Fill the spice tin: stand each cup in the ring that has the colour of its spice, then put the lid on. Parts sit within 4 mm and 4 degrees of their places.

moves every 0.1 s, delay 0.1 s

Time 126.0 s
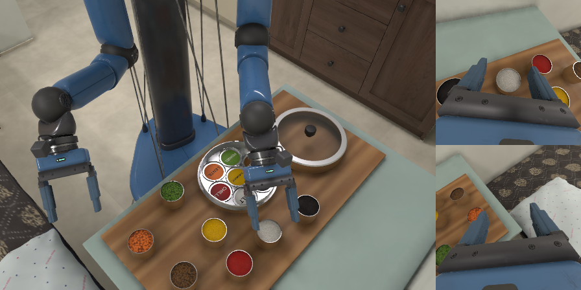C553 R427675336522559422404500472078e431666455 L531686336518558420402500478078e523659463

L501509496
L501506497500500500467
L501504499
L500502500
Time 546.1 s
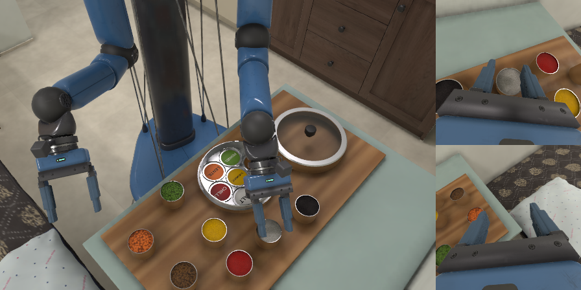C553 R427675336522559422404500472078e431666455 L532691334518558421402500478045e523659461

hold
hold
L500492501
L500484501500500500533
L499479504
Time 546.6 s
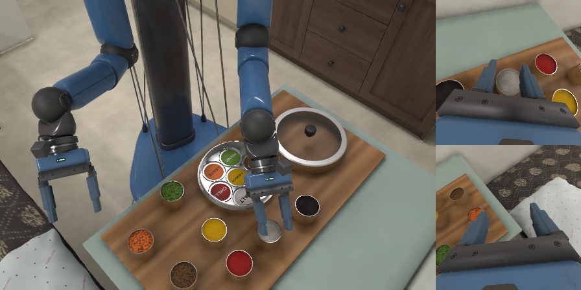C553 R427675336522559422404500472078e431666455 L532689335518558420402500478045e523659461

L498478507
L498489508
L499501507
L500504503
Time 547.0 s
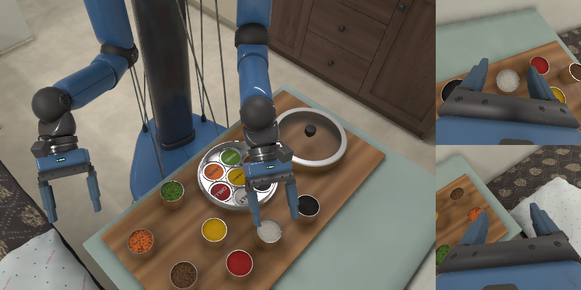C553 R427675336522559422404500472078e431666455 L531682337518558421402500478078e523659463

hold
hold
L500500501
L500501500
L500506498
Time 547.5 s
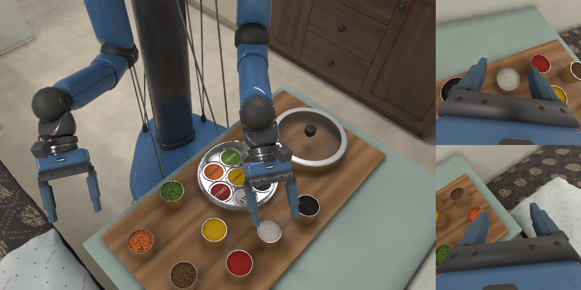C553 R427675336522559422404500472078e431666455 L531683338518558421402500478078e523660464

L501512495
L502514494
L501512494
L501508496
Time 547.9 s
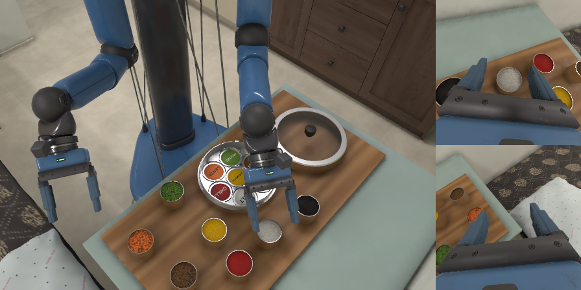C553 R427675336522559422404500472078e431666455 L532688336518558421402500478078e523659463

L500506498499500500467
L500504499
hold
L500500499
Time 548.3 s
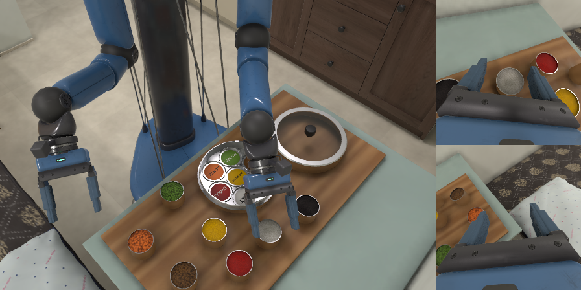C553 R427675336522559422404500472078e431666455 L532690335518557420402500478078e523659462

hold
hold
hold
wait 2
L500492501
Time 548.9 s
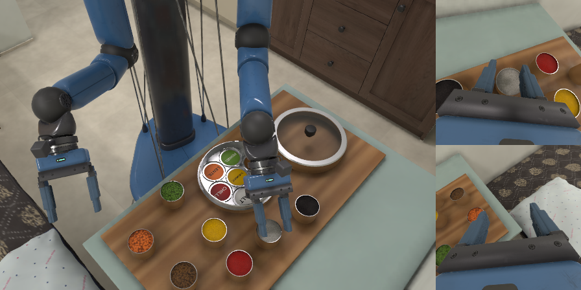C553 R427675336522559422404500472078e431666455 L532691334518557420402500478045e523659461

L500484501500500500533
L499479504
L499478507
L499489508
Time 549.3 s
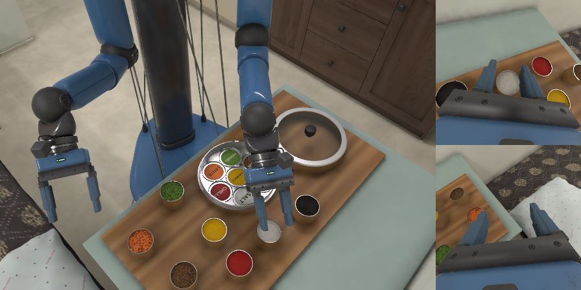C553 R427675336522559422404500472078e431666455 L532684336518557420402500478050e523659462

L499501506
L499504503
L500502501
hold
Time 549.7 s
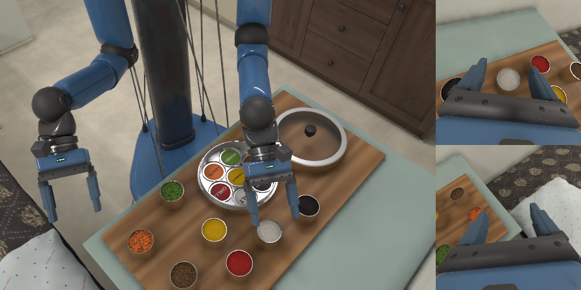C553 R427675336522559422404500472078e431666455 L531683338518557420402500478078e523660464

hold
L500506497
L501512495
L501514494
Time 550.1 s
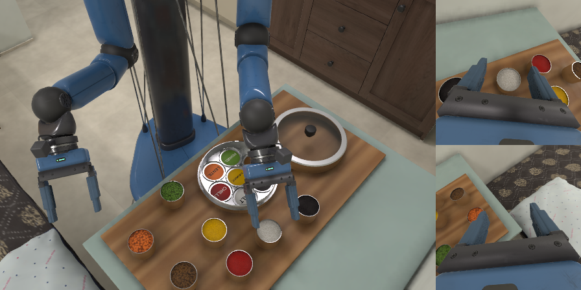C553 R427675336522559422404500472078e431666455 L531685337518557420402500478078e523660464

L501512494
L501509496
L500506497500500500467
L500503498
